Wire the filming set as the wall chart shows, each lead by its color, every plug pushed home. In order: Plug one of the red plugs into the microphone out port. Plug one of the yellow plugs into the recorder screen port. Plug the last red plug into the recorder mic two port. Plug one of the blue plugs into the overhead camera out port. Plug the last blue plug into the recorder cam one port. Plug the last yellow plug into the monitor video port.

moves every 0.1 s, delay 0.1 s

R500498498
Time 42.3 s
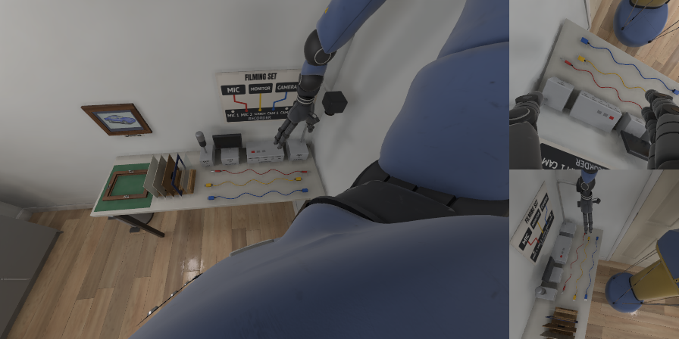C556 R546639393500600501413500451152t500408677i515590678m485590678e587453365

B500504498
B499514491
B498528482
R496497496 B497542475
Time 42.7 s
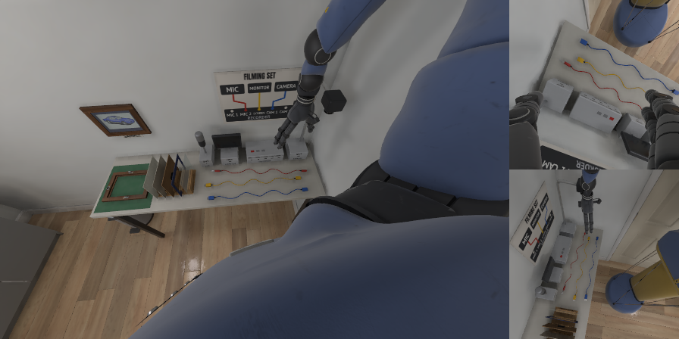C556 R545639392499600500413500451152t500408677i515590678m485590678e586453365

B497553468
B496559464
B496562462
B496562462
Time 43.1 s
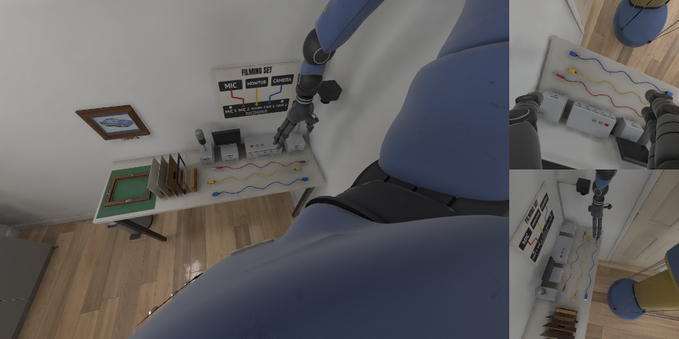C556 R545638393500600501413500451152t500408677i515590678m485590678e587453365

B497557465
B497548470
B497538477
B498524486
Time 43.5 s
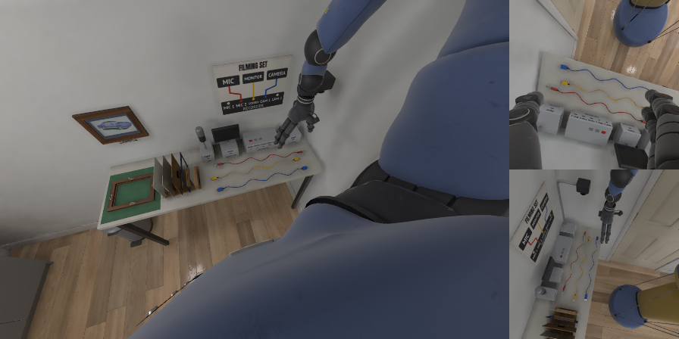C556 R546639394500600501413500451152t500408677i515590678m485590678e588454368

hold
hold
hold
hold
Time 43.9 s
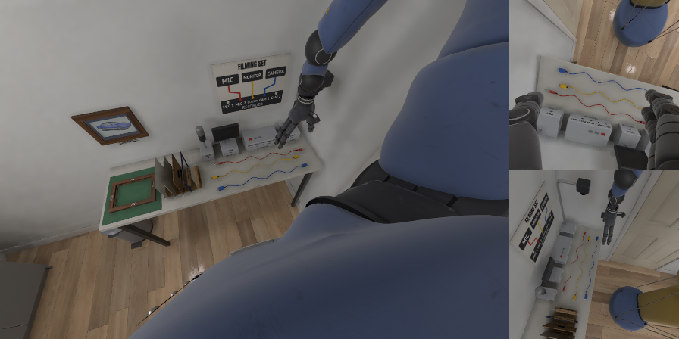C556 R546639394500600500413500451152t500408677i515590678m485590678e587454365

hold
R497497496
hold
hold
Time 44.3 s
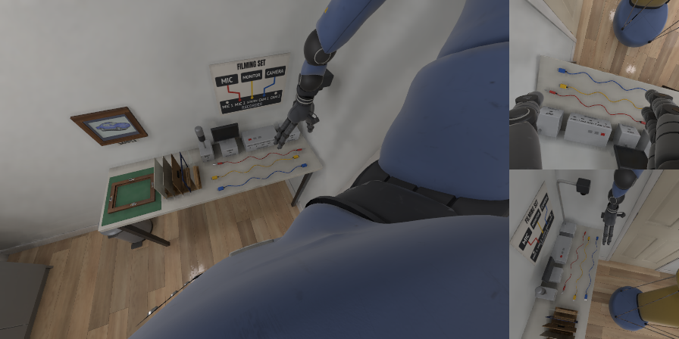C556 R546638393500600501413500451152t500408677i515590678m485590678e587453365

hold
hold
hold
hold
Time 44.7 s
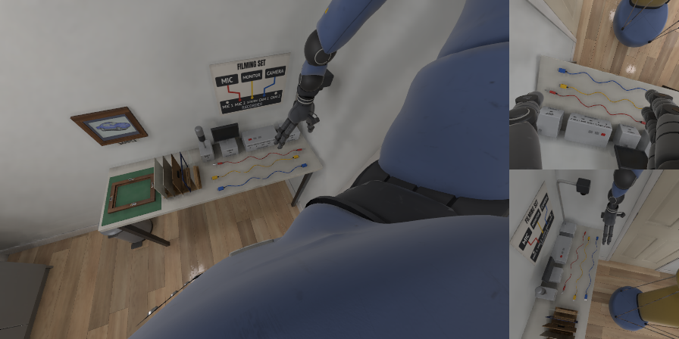C556 R546639393500600500413500451152t500408677i515590678m485590678e587454365

hold
R499498498
hold
B500505500
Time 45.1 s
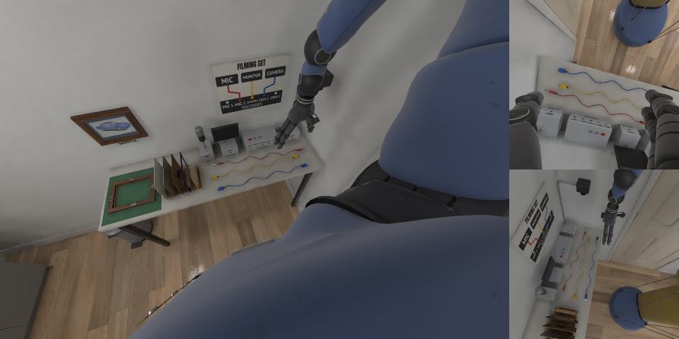C556 R546639393500600501413500451152t500408677i515590678m485590678e587454365

B500514500
B500526499
B500538499
B500549500
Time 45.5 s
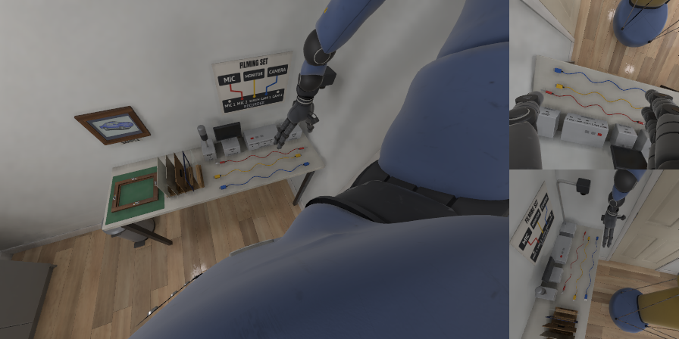C556 R544639392499600500413500451152t500408677i515590678m485590678e584453364

B500558500
B500564500
B500567500
B500567500
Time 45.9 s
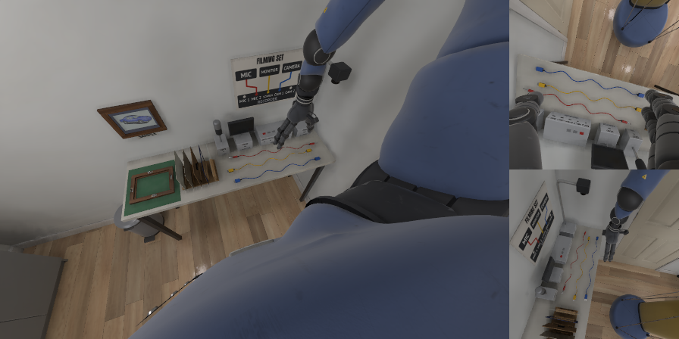C556 R545638393500600501413500451152t500408677i515590678m485590678e587453365

B500564499
B500560499
B500553500
B500542500
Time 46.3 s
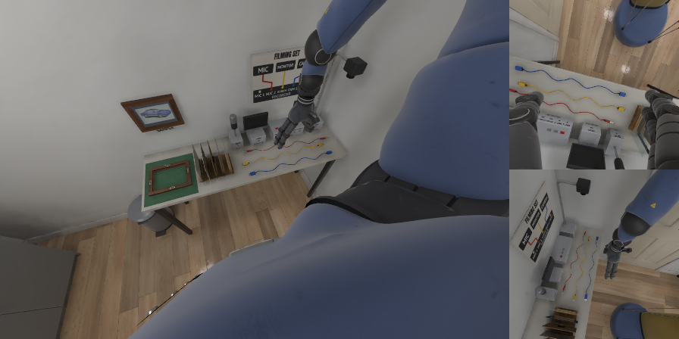C556 R546639394500600501413500451152t500408677i515590678m485590678e588454366

B500530500
B500518500
hold
hold
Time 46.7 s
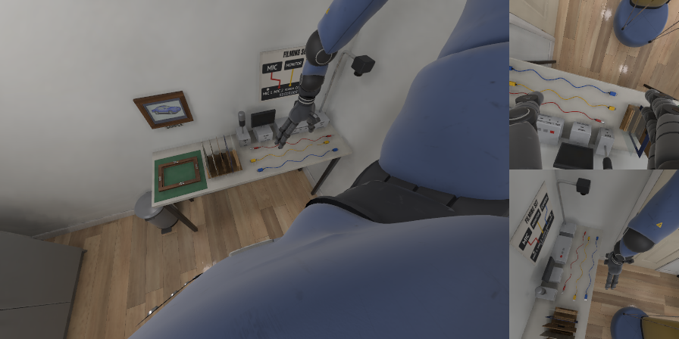C556 R547639394500600501413500451152t500408677i515590678m485590678e590454366

hold
hold
hold
hold
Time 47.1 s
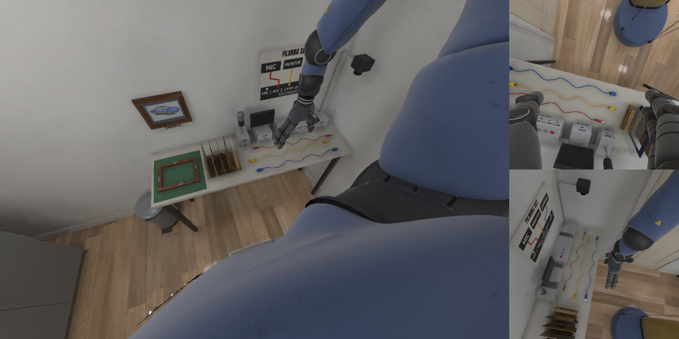C556 R545639393500600500413500451152t500408677i515590678m485590678e587454365

hold
hold
hold
hold
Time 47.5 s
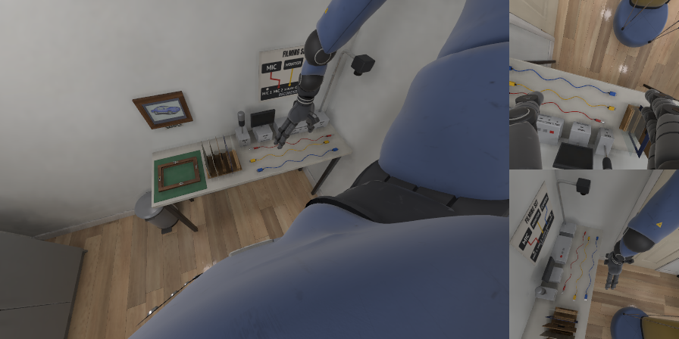C556 R546639393500600500413500451152t500408677i515590678m485590678e587454365

hold
R498498498
R498498499501500501500
R499499500501499501500
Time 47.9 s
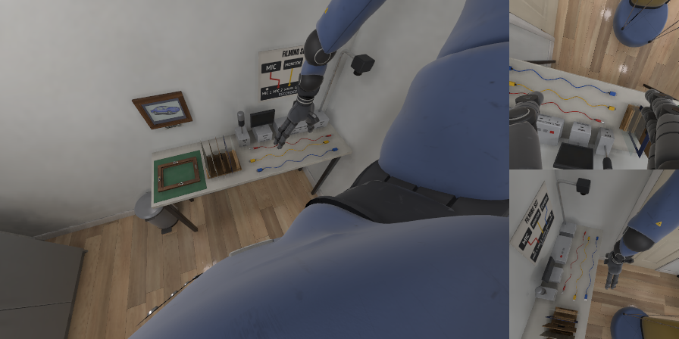C556 R545639393499600501413500451152t500408677i515590678m485590678e588454365

R499500501501499501500
R499500502502499502500e512508502
R498500502502499502500e517509501
R499500502502499503500
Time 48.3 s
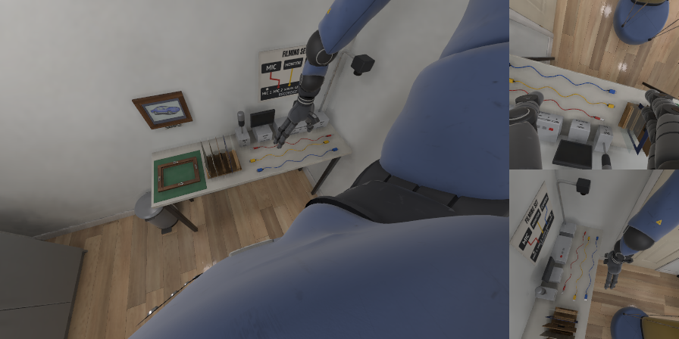C556 R545639395497600503413499450152t500408677i515590678m485590678e590455365

R498500503503499503500
R498500503503499503500
R497500503503499503500e518510500
R497500504503498503500e523513500
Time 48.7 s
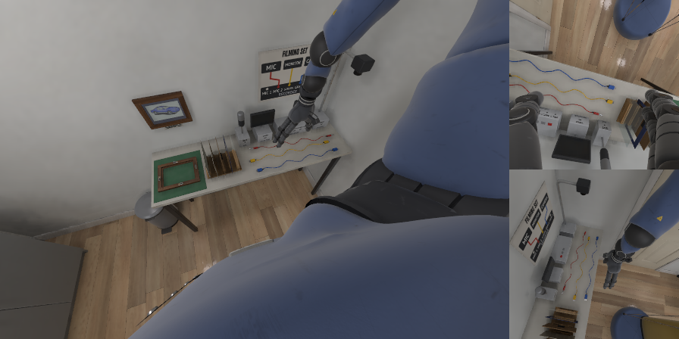C556 R544640397493600506414497449152t500408677i515590678m485590678e597458364

R497500505504498504500e524514499
R497500506505498504500e524514499
R497501506505499504500e525515499
R496500506505499504500e525516498
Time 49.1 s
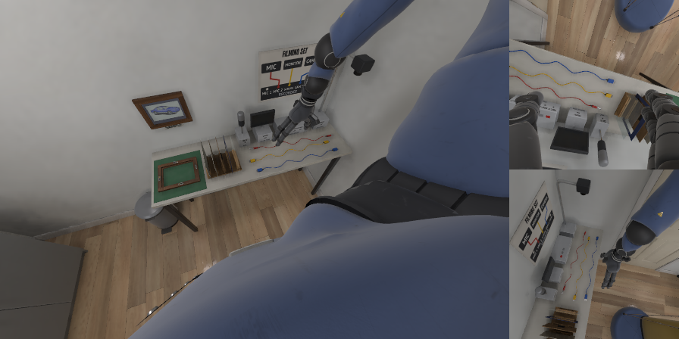C556 R543641400487598512416495446152t500408677i515590678m485590678e606462363

R496500506505498504500e526517497
R496500507505498504500e528519497
R496501508506498505500e529521497
R496501508506498505500e530522496
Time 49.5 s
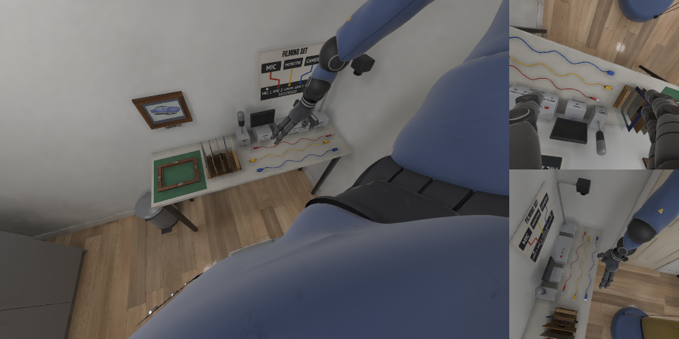C556 R542641404481596518418494443152t500408677i515590678m485590678e616469362

R496501508506498505500e530524495
R496500508507499504500e531525494
R496500508507499504500e531526494
R495500508507499504500e531528494
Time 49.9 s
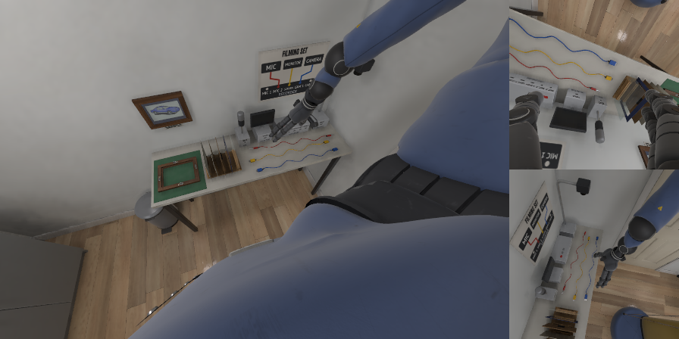C556 R540642408475594525419494441152t500408677i515590678m485590678e624475360

R495500509507499505500e531530493
R495500509508499504500e531531492
R495500509508499504500e530533492
R495500508508499504500e529534491
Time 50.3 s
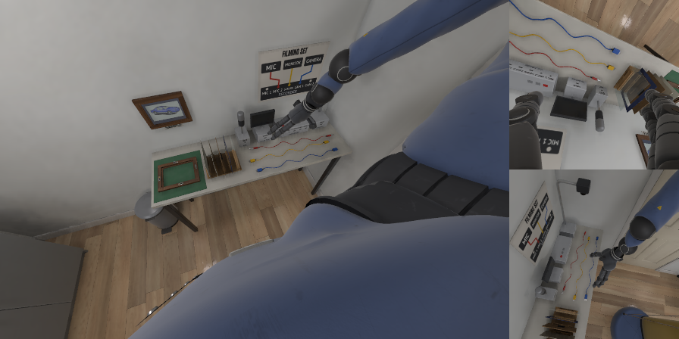C556 R538642413468588535421495439152t500408677i515590678m485590678e638489357

R495499509508500504500e528536491
R494499508508500504500e528538490
R494500508508500503500e528539490
R495500508508500503500e526541489
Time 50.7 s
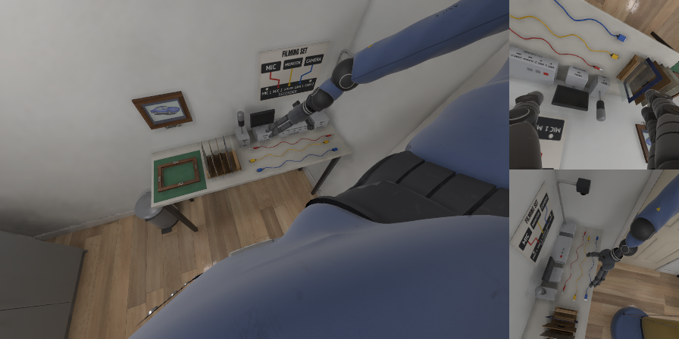C556 R536643417464582544421498438152t500408677i515590678m485590678e649503354

R495500509508501503500e524541489
R494500508509501503500e522543489
R493500508508501502500e520544490
R493499507508502502500e519544489
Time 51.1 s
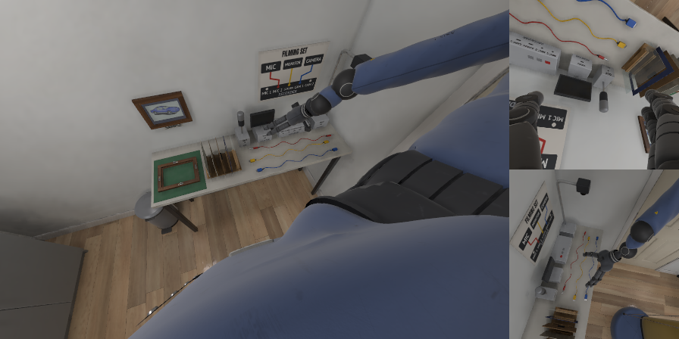C556 R534643421461576552421501439152t500408677i515590678m485590678e655515351

R494500507508502502500e516544489
R493500506508502502500e515543488
R493500506507502502500e512544490
R492500505507502501500
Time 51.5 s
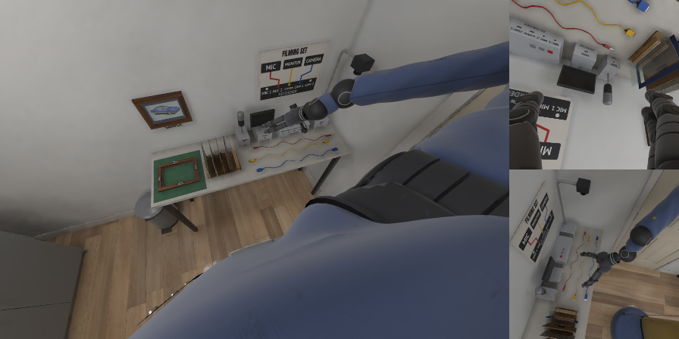C556 R531644425461569561419506441152t500408677i515590678m485590678e663538345

R492500505507502501500
R492501505506503501500
R491500505506503500500
R491500504506503500500
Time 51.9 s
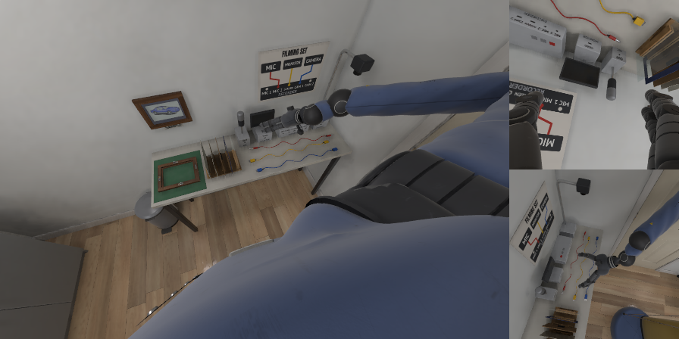C556 R529644428462564567417510444152t500408677i515590678m485590678e665551343

R491501503505503500500
R491501502505503500500
R491501502505503500500
R491500501504503499500
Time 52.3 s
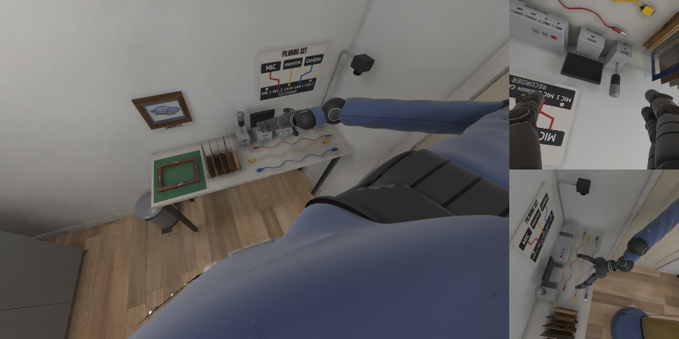C556 R526645429465559573415514449152t500408677i515590678m485590678e665571339

R490501501504503499500
R489501500503503499500e494536493
R490501500503503500500e492534492
R490500499503503500500e491534491
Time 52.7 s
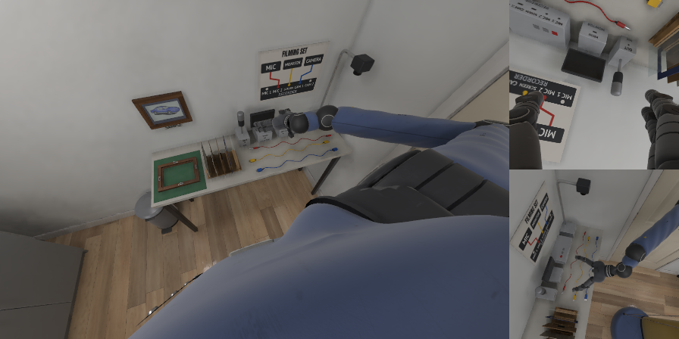C556 R522646431469556577413517453152t500408677i515590678m485590678e661591336

R490501499502503499500e490535492
R489500498502502499500e488534492
R489500498502502499500e488531493
R489501497502503499500e487530493
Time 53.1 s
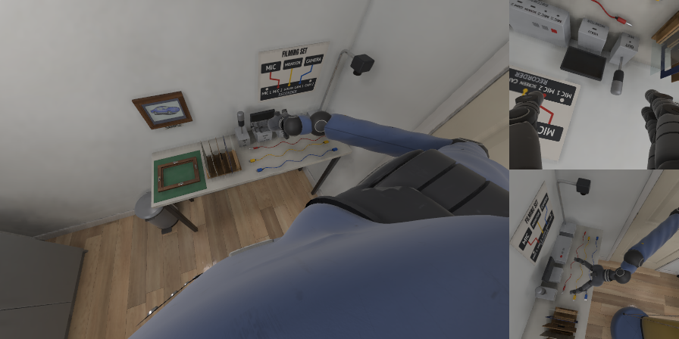C556 R518647430473554579412519456152t500408677i515590678m485590678e656606333

R488500497501503499500e486529494
R488500497e486528494
R489500497500502499500e486527494
R489500496501502498500e486525495
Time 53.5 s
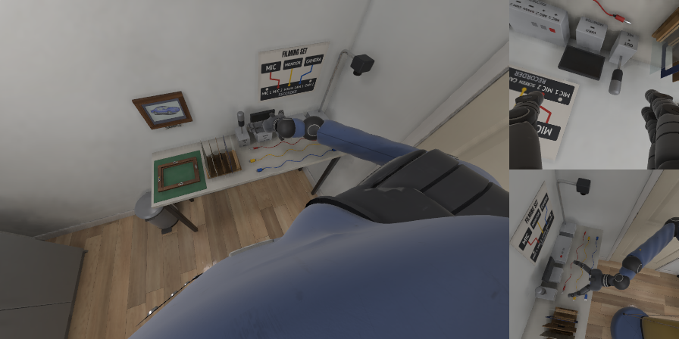C556 R513648430476554580411521459152t500408677i515590678m485590678e649619331

R489499496e486522494
R489501495500501499500e486522495
R490500496e486519495
R490500496500501499500e486518495
